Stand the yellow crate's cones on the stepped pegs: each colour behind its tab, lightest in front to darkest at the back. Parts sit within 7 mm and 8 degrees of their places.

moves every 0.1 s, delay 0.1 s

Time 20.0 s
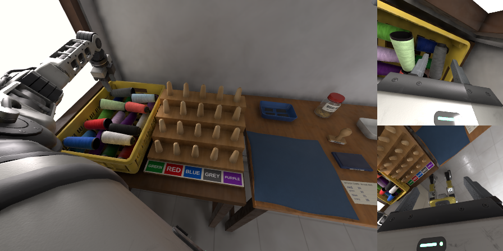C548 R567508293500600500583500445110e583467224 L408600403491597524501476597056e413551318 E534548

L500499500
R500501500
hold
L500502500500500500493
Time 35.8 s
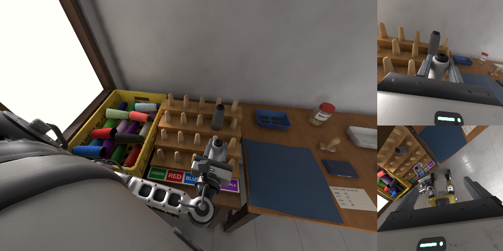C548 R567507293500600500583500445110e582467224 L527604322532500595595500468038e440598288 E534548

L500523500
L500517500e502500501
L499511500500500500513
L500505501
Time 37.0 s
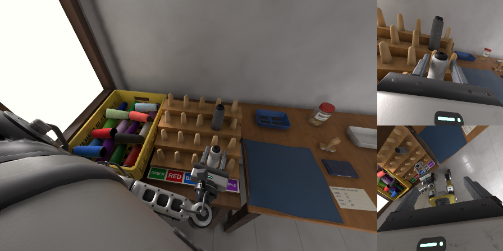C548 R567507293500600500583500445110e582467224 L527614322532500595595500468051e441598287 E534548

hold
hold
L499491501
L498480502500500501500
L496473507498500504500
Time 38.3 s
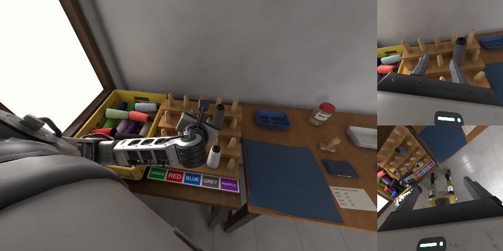C548 R567506293500600500583500445110e582467224 L511591344513544589588536469051e435587303 E534548

L463500536478503523504
L461503535478504522500
L460506534478505520500
L460509533477506518500
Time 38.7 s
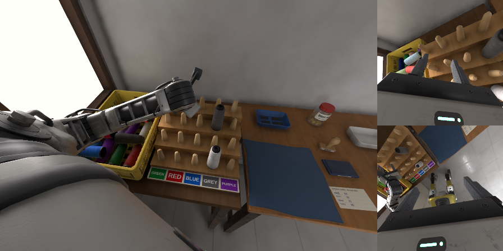C548 R567507293500600500583500445110e582467224 L494590360496572570570552451056e429576313 E534548

L460512532476507517500
L460515531475508516500
L460517530474508515500
L462520528475510514500
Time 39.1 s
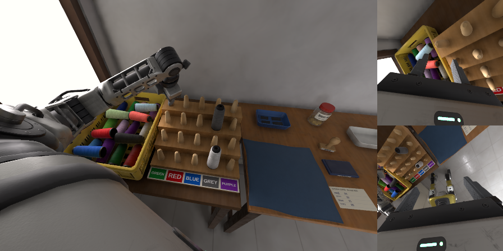C548 R567507293500600500583500445110e582467224 L476595375480589541551545426056e426566319 E534548

L463522526476511512500
L466523524478512510500
L468523523480513508500
L471524521484513505500
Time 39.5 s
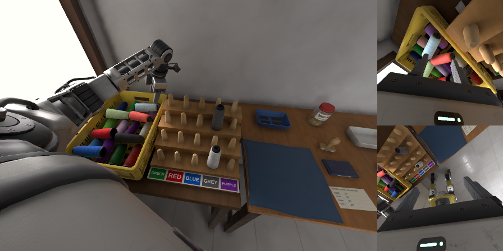C548 R567507293500600500583500445110e582467224 L460604386468594510531520407056e433561325 E534548

L475523518488513503500
L481520514492512502500
L487517510496510502500
L493510505499506501500
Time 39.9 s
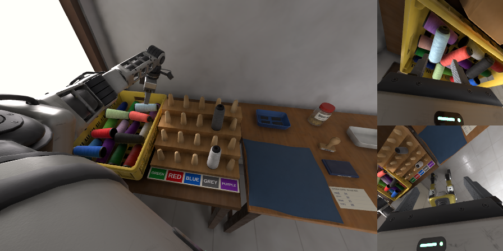C548 R567507293500600500583500445110e582467224 L449614394465593497513501401056e441558329 E534548

hold
hold
hold
hold
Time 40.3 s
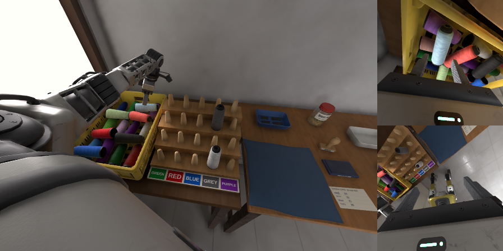C548 R567507293500600500583500445110e582467224 L447616395464593497508500400056e442558329 E534548

L499512500500500498500
L497523500500499496500
L497527500
L498527500
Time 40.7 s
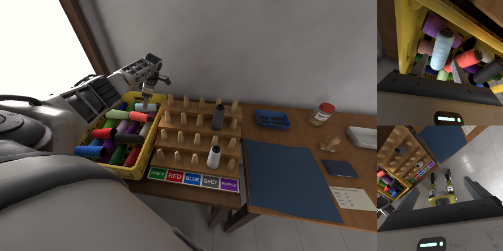C548 R567507293500600500583500445110e582467224 L446623395467594497509500400056e443560329 E534548

L499522499
L499514500
L499507500
hold
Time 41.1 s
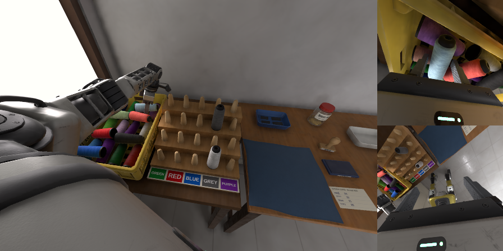C548 R567507293500600500583500445110e582467224 L446631395467594497509500400056e447562328 E534548

L500500500
L500500500500500500477
hold
hold
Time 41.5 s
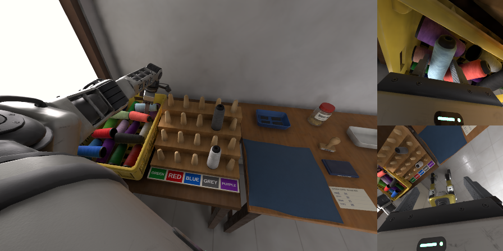C548 R567507293500600500583500445110e582467224 L445631395467594497509500400042e447562328 E534548

hold
hold
hold
L501491501
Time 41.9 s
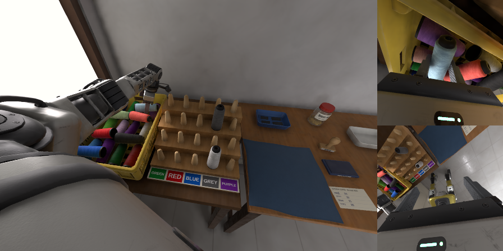C548 R567507293500600500583500445110e582467224 L446631395467594497509500400042e447562328 E534548

L502481501502499499500
L506469500506495498500
L510462498511491498500
L516459494515487497500
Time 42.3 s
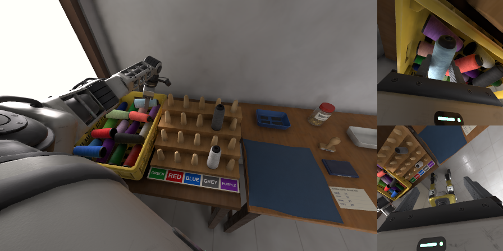C548 R567507293500600500583500445110e582467224 L448621395469595502514507401042e441561327 E534548

L520461489518483494500
L525463484521481492500
L528466480523479490500e473500487
L531469475524479487500
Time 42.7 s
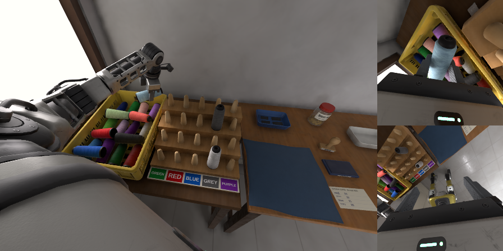C548 R567507293500600500583500445110e582467224 L457604389474594523540532414042e427561322 E534548

L534472471524480485500
L536477468523481484500
L537481466521482483500
L538485465520484481500
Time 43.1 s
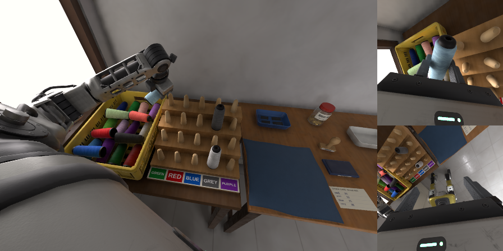C548 R567506293500600500583500445110e582467224 L472592376483585549571546446042e420563317 E534548

L539489464520485479500
L541494463519486478500
L541498462518487478500
L541502461519490478500
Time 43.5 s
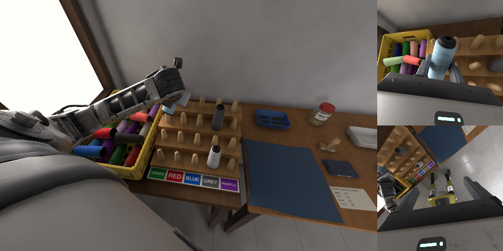C548 R567506293500600500583500445110e582467224 L489588360494571571592531476042e425574312 E534548

L540506460520493478500
L535511456520497481500
L528515453519501484500
L518520454517503489500e497515472
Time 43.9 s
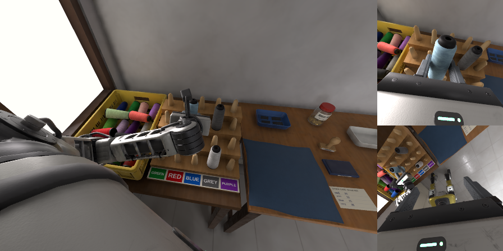C548 R567506293500600500583500445110e582467224 L506592341506547588599507490042e434588302 E534548

L509524458515504494500e493509476
L503525471511504497500e491505482
L500523485506502499500e493502490
L499514495e497501496
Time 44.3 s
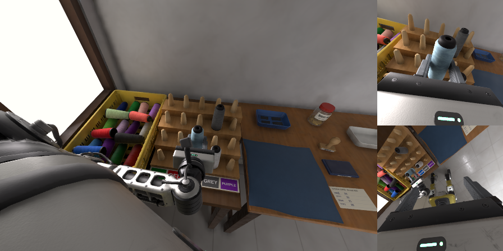C548 R567507293500600500583500445110e582467224 L509603326514528595599500485042e432594291 E534548

L499504499500500500500
hold
hold
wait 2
L500510501
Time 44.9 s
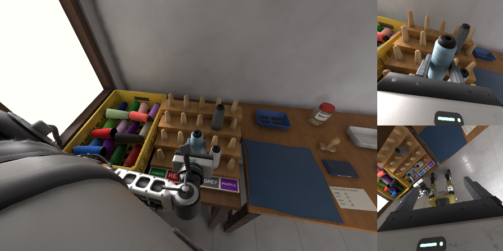C548 R567507293500600500583500445110e582467224 L509605325514528595599500485042e431594290 E534548

L500521500
L500527499
L500529500
L500527500
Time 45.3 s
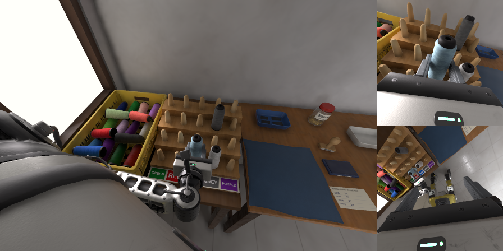C548 R567507293500600500583500445110e582467224 L509613325514528595599500485042e431594288 E534548

L500523499
L500517499
L500511500500500500513e502500502
L500506500
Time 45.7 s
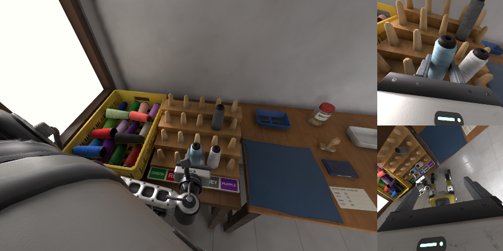C548 R567507293500600500583500445110e582467224 L509623325514528595599500485042e431595286 E534548

hold
hold
hold
hold
L500490500
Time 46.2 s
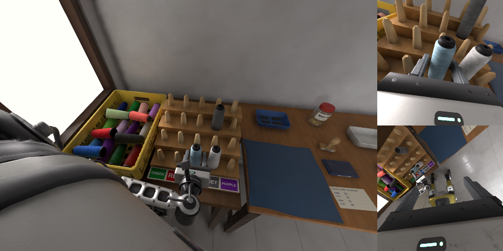C548 R567507293500600500583500445110e582467224 L509624325514528595599500485055e432595287 E534548

L500478500
L499469501
L497464502
L494461504e494493510
